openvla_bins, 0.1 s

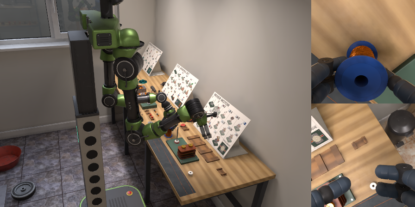R 280 165 1397, 40 80 44, -8 51 -86, 28, tips 0 -23 129, 12 22 131, -12 22 130. L 95 173 1839, -2 88 47, 88 24 -41, 36, tips 0 26 145, 12 -27 146, -12 -27 147. Base. Camera 1074, 3 -88 -47

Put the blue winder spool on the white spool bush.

128 128 128 128 128 128 57 128 128 128 128 128 128 128 128 128 128 120 124 128 128 128 43 128 128 128 128 128 128 128 128 128 128 128 128
